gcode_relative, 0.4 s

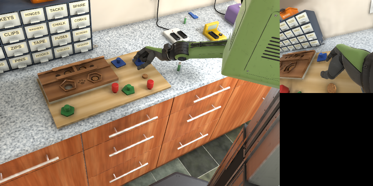R 437 -320 969, 59 48 -64, 63 -78 0, 25, tips 15 19 124, 15 75 125, 6 43 74, -10 40 66. Base. Camera 222 584 1722, 14 -69 -71, -96 -28 8

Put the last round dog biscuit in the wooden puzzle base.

G91 G1 X-32.3 Y8.4 Z-5.0 A0.0 B0.1 C3.7 S24.8
